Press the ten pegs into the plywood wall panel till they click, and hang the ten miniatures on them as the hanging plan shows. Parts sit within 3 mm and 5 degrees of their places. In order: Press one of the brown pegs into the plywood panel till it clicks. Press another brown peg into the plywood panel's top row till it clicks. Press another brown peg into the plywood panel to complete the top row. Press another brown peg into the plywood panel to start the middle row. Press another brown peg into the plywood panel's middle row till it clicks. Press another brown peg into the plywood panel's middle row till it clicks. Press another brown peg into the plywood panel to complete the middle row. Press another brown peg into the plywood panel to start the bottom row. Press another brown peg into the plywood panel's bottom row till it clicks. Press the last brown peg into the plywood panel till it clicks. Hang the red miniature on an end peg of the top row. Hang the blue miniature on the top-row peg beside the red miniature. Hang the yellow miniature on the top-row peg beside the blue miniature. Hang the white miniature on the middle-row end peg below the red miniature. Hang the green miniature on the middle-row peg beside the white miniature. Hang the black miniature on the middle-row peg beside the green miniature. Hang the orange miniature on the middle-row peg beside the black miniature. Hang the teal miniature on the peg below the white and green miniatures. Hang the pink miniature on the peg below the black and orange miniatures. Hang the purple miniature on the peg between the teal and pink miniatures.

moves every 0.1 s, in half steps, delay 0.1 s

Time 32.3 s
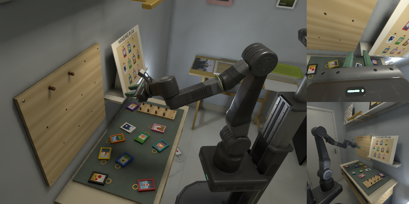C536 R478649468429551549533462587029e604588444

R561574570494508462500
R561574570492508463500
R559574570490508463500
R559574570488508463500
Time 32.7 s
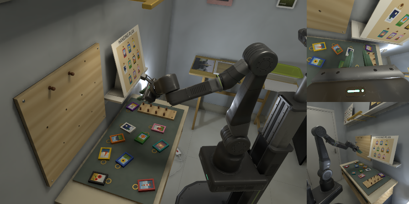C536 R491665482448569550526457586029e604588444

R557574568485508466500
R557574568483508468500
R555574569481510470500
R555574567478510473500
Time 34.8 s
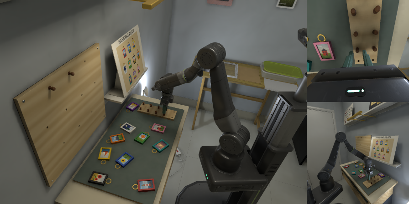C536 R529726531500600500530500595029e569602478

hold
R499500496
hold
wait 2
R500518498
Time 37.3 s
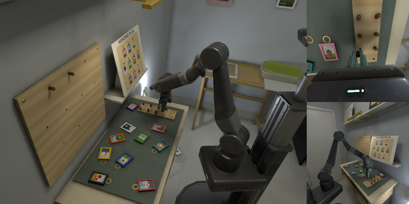C536 R525720527499599511528490595011e571599473

R452412451534492511500
R450412449535492515500
R450414449532492522500
R450418449530494524500
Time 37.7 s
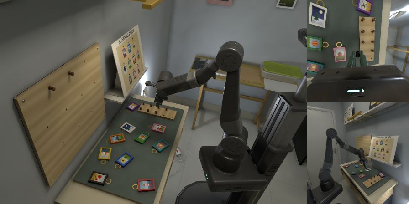C536 R515701517489593535524469592011e582592457

R450420449526494526500
R448420449525494529500
R450422451521494531500
R450424451517494534500
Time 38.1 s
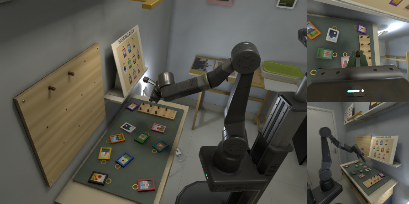C536 R504684506470581551528457586011e593589449

R450426453514494536500
R448424453512494539500
R448426451510494539500
R448426451508494537500
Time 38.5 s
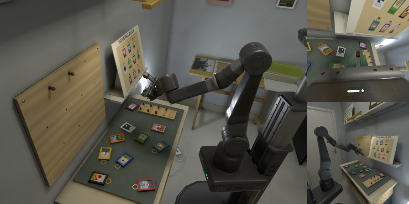C536 R493668495448564557537457582011e601588446

R446426451504492538500
R446422451502490538500
R444422450500490538500
R442422450498490539500
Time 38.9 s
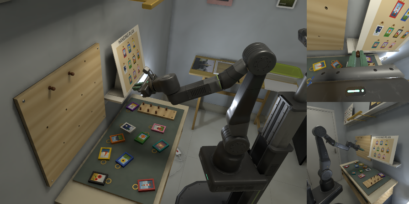C536 R481651485430546555543465583011e604588445

R440420448495488537500
R437416447493484535500
R435414447493484535500
R433416447493484535500
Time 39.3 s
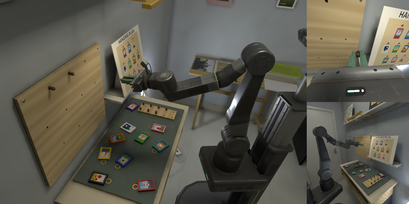C536 R468634474416527547543480588011e603588445

R429416448493484533500
R428418450492482529500
R431426458494484525500
R438438467495488521500
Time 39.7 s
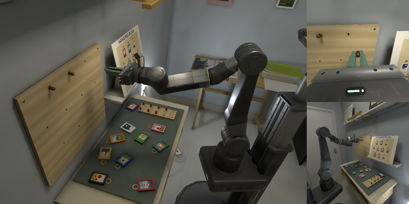C536 R453617463407509535535494594011e596589445

R446456480496492515500
R456472492498494510500
R470486502
R484496504
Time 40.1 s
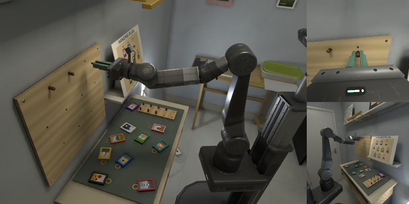C536 R442610459405501530530500595011e588590446

R494496503
hold
hold
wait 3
R504500501
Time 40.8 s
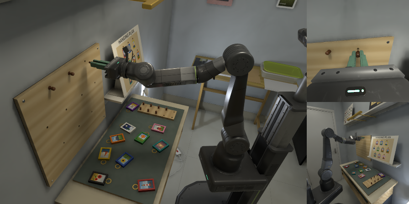C536 R440609460405501530530500595011e585591446

hold
hold
hold
R490498503
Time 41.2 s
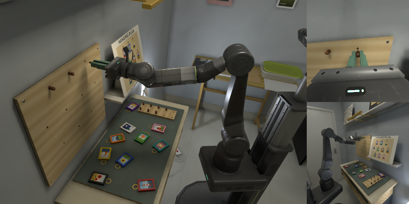C536 R441609460405501530530500595011e586591446

R477498508500498500500
R475500508
R483498507
R486498504
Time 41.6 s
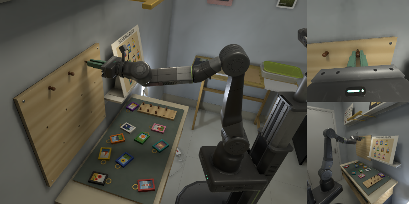C536 R436610461404501529529500596011e582592447

R485498506
R479500509
R477502510
R475502510
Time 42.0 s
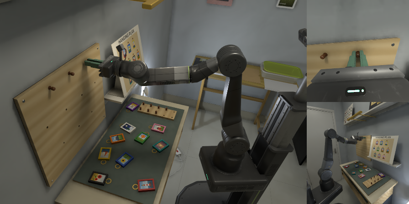C536 R434609462404501529529500596011e579592447

R477502509
hold
R481502507500500500509
R490502503
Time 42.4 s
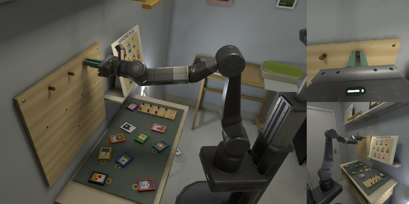C536 R433609462404501529529500596011e577593448

R500500502
R504500501
R506500501
hold
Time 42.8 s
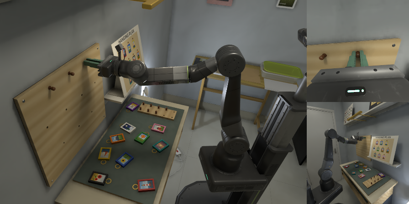C536 R433609462404501529529500596012e579593448

hold
R506498499
hold
hold
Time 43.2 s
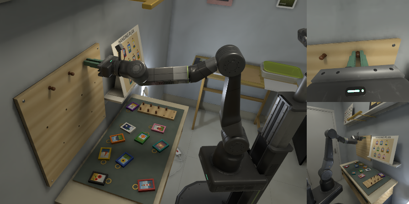C536 R433609462404501529529500596012e579593447

R506498499500500500517
hold
hold
hold
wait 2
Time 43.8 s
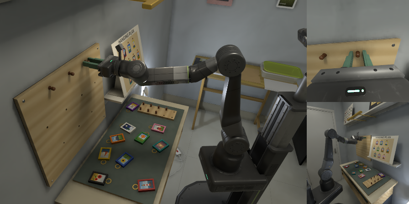C536 R433609462404501529529500596029e579593447

R506500499
R519500495
R537500490
R557504491502502498500
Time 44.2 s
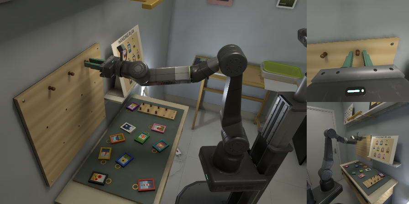C536 R436610461404501529529500596029e580592447

R573516499503506491500
R583534516506510485500
R586552532507512481500
R583562544509516476500
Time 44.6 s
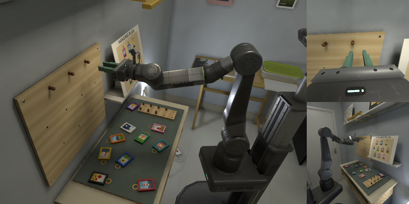C536 R451615463406507534533494594029e592589446

R578568551508518474500
R575572553508518473500
R571572556510518470500
R569572556509516468500
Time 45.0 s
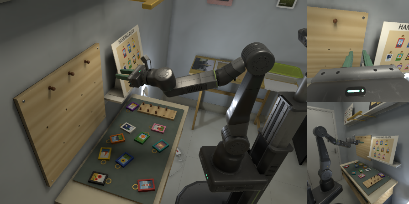C536 R468629474413521545542481589029e603588445

R565572557507516467500
R561570558505516465500
R559568556505514465500
R557566554503514465500
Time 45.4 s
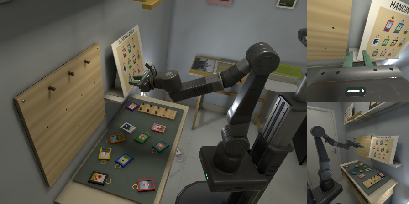C536 R481644485426538555545466583029e607588445

R554566552503512463500
R550566551501512464500
R550564553497512464500
R550562553495510464500
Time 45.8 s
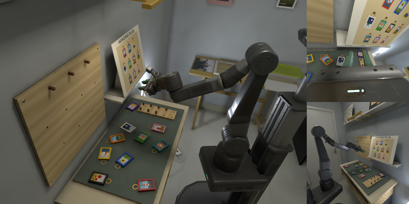C536 R492658497443555561541454579029e607588445

R548562551491508465500
R548564549489508465500
R548564551487508466500
R548564551485508468500
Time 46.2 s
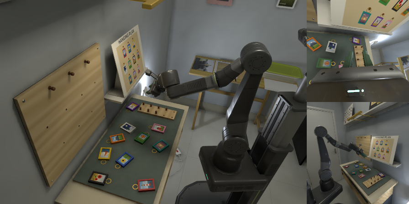C536 R503672508462571559533450580029e602588446

R546564552481508470500
R548566551477508471500
R548566553476506473500
R547568556474506476500
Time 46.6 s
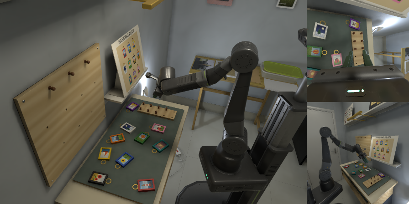C536 R513686519482585549527456586029e593589451

R547570556471506480500
R549572555469508484500
R551574555468508487500
R548576553468506491500
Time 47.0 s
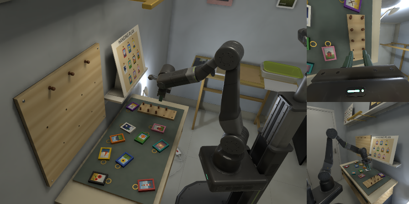C536 R523702531496596529526473593029e582593461

R544574552469506495500
R539568545473506498500
R532562536478504499500
R522552523484502500500
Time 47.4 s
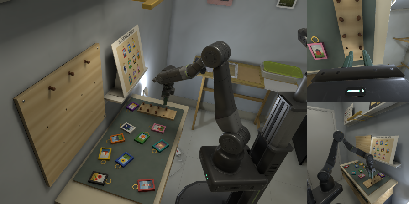C536 R532718542500600507529493595029e573600477

R512542512488502502500
R507528503494500501500
R502516500
R502506498
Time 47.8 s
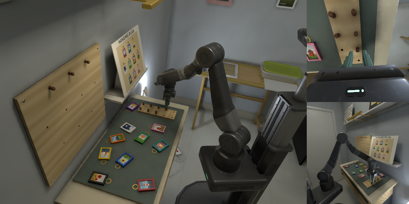C536 R534726545500600500530500595029e570605486

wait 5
R500498498
hold
R500498498
hold
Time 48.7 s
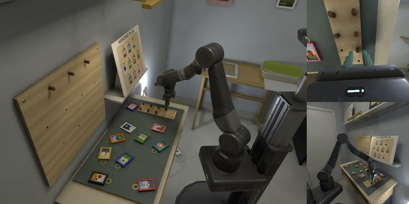C536 R534726545500600500530500595029e569605486

hold
R500520498
R500538498
R500534498
R500516498
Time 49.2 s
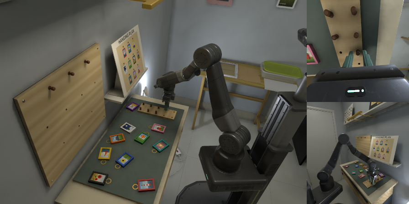C536 R533732545500600500530500595029e567607488

hold
R502502498
R502500498500500500471
hold
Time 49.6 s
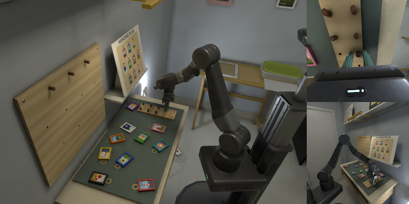C536 R533733545500600500530500595029e566608489

hold
hold
R502500500
hold
hold
